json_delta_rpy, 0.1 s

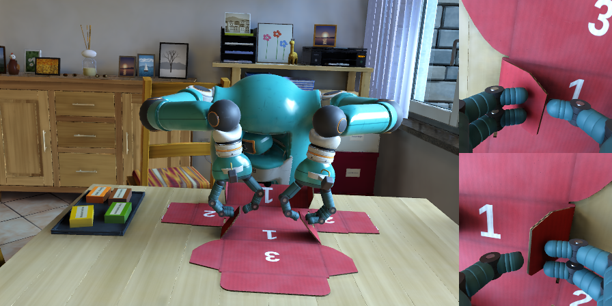R 633 -81 44, -2 17 -99, 12 -98 -17, 19, tips 0 -20 130, 12 17 130, -12 15 131. L 654 66 41, 3 -18 -98, 14 -97 18, 18, tips 0 20 130, 12 -15 130, -12 -16 130. Base. Camera 1584 -83 422, -97 -2 -24, -3 100 3

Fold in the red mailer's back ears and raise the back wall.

{"right": {"position": {"x": 0.7, "y": -8.4, "z": 0.0}, "rotation": {"roll": -2.0, "pitch": -0.5, "yaw": -2.0}, "grip": 0.09, "thumb": {"thumb_x": 0.0, "thumb_y": 1.0, "thumb_z": 0.0}, "index": {"index_x": 0.0, "index_y": -1.5, "index_z": 0.0}, "middle": {"middle_x": 0.0, "middle_y": -1.5, "middle_z": 0.0}}, "left": {"position": {"x": -2.5, "y": 9.3, "z": -0.2}, "rotation": {"roll": 2.1, "pitch": -0.1, "yaw": -2.2}, "grip": 0.08, "thumb": {"thumb_x": 0.0, "thumb_y": -2.1, "thumb_z": 0.1}, "index": {"index_x": 0.0, "index_y": 1.5, "index_z": 0.0}, "middle": {"middle_x": 0.0, "middle_y": 1.7, "middle_z": 0.0}}}
